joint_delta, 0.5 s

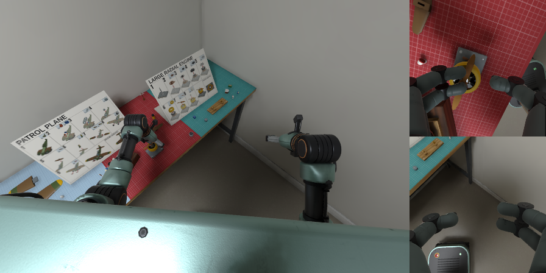R joints -11 7 136 2 -88 92, 459 -265 318, 60 -5 -80, 1 -100 8, 48, tips 0 -34 129, 12 32 130, -12 31 131. L joints 12 10 74 13 -80 63, 512 299 87, 13 -5 -99, -41 -91 -1, 29, tips 0 24 129, 12 -23 131, -12 -22 130. Torso joints 937. Base. Camera 120 5 863, 50 4 -86, 8 -100 0

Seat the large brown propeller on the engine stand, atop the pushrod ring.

R503497498498499498499t500500500i500500500m500500500 L501498476500521495501t500500500i500500500m500498502 B500500500
